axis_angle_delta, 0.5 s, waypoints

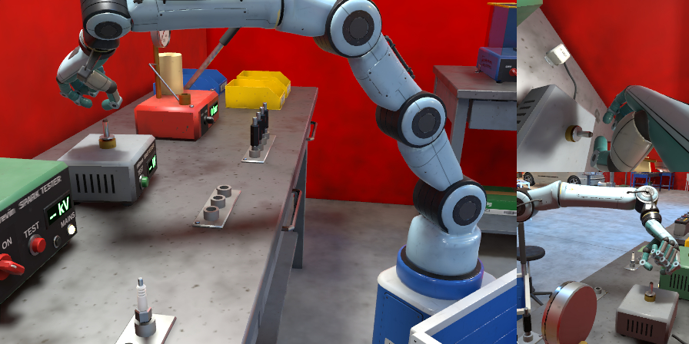R 652 658 188, 32 -47 -82, 83 56 0, 14, tips 20 33 128, 20 79 129, 8 52 88, -12 48 79, -26 47 71. Camera -372 990 434, 76 -54 -35, -58 -81 0

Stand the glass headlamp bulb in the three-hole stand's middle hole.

position: 1.3 -1.6 -5.4; rotation: 0.39 -0.90 0.20 0.2; gripper: 1.4; thumb: 0.0 0.0 0.0; index: 0.0 0.0 0.0; middle: 0.0 0.0 -0.1; ring: 0.0 0.0 0.0; little: 0.0 0.0 0.0
